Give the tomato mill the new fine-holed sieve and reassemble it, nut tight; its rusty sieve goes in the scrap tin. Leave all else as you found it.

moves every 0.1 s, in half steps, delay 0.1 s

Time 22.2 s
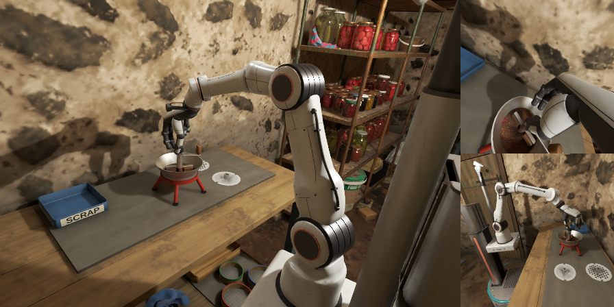C523 R455608517500600500435500576041t530535677i534597678m509597678r486557594l469555585e543522417

R505498543t491503499
R485500540t496507499
R471498527t500506499
R464498510t503506499
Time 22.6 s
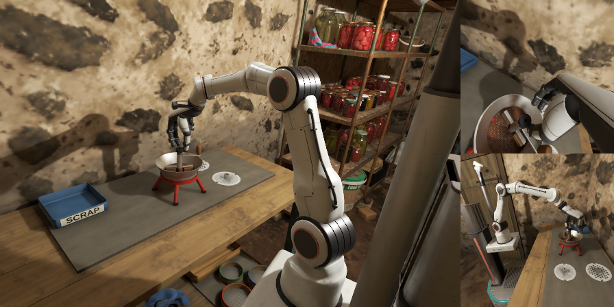C523 R456608527500600500435501576043t516532677i534597678m509597678r486557594l469555585e540526423

R463498490t503504500
R468498474t505502500
R482498462t505499501
R496500454t505495501
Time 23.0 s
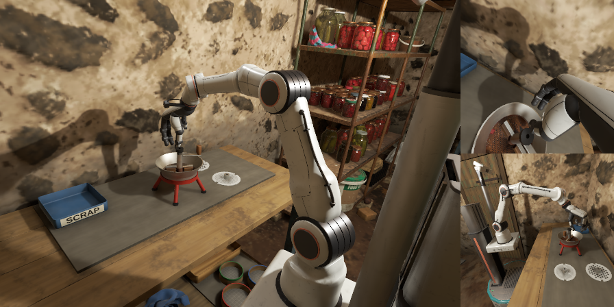C523 R449608526500600500435501576035t518541675i534597678m509597678r486557594l469555585e538527424

R497500456t502493501
R494500463t500492501
R510498468t499497501
R534498475t499500500
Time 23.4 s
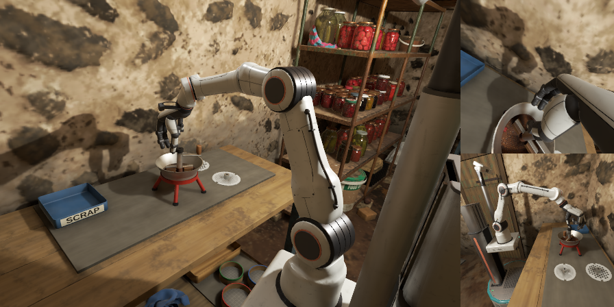C523 R447608516500600500435500576041t523535676i534597678m509597678r486557594l469555585e540524417

R555496493t499501500
R558496512
R538498512
R514498504
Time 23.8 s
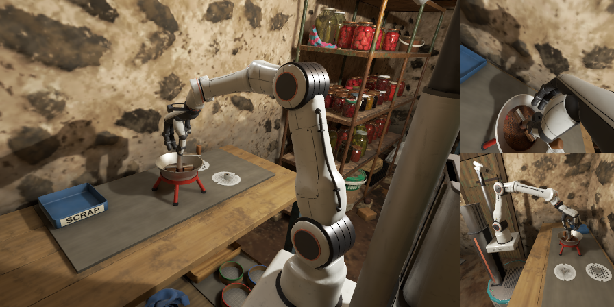C523 R458608516500600500435499576040t522535677i534597678m509597678r486557594l469555585e546521414

hold
Rt500503500i500497500m500498500
Rt500505500i500494500m500495500
Rt500505500
